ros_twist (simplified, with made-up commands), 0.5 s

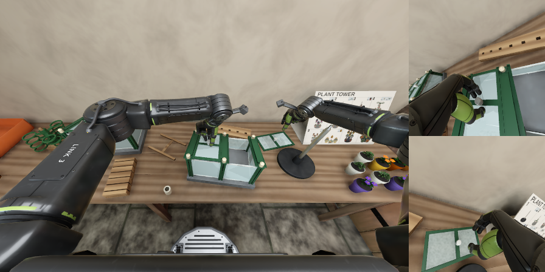R 623 -430 135, -1 2 -100, 91 -41 -1, 29, tips 15 25 125, 24 69 125, 6 69 125, -10 40 66, -21 39 60. L 482 -24 181, -27 2 -96, -91 -34 25, 28, tips 15 -25 124, 24 -68 125, 6 -68 125, -10 -40 64, -21 -39 59. Base. Head 0 49. Camera 103 -3 648, 66 0 -75, 0 -100 0

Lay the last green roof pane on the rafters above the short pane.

right_twist: {linear: {x: -0.001, y: 0.003, z: -0.030}, angular: {x: 0.01, y: 0.00, z: -0.17}}
right_gripper: {position: 0.029}
right_thumb: {thumb_x: 0.000, thumb_y: 0.000, thumb_z: 0.000}
right_index: {index_x: 0.000, index_y: 0.000, index_z: 0.000}
right_middle: {middle_x: 0.000, middle_y: 0.000, middle_z: 0.000}
right_ring: {ring_x: 0.000, ring_y: 0.000, ring_z: 0.000}
right_little: {little_x: 0.000, little_y: 0.000, little_z: 0.000}
left_twist: {linear: {x: -0.004, y: 0.014, z: 0.046}, angular: {x: 0.00, y: 0.00, z: 0.00}}
left_gripper: {position: 0.028}
left_thumb: {thumb_x: 0.000, thumb_y: 0.000, thumb_z: 0.000}
left_index: {index_x: 0.000, index_y: 0.000, index_z: 0.000}
left_middle: {middle_x: 0.000, middle_y: 0.000, middle_z: 0.000}
left_ring: {ring_x: -0.001, ring_y: 0.001, ring_z: 0.002}
left_little: {little_x: 0.000, little_y: 0.000, little_z: 0.000}
cmd_vel: {linear: {x: 0.000, y: 0.000}, angular: {z: 0.000}}
head: {pan: 0.00, tilt: 0.00}
